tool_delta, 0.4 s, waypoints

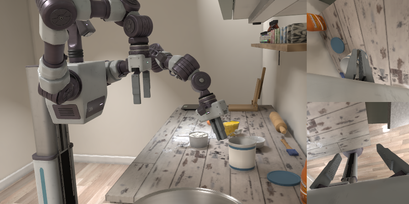R -45 158 964, 0 100 0, -25 0 -97, 104. L 232 342 1018, 30 92 -27, -63 40 67, 8. Camera 470, -1 18 98, 100 5 0

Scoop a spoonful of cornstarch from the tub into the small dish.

R500500500 L473506497499500501492
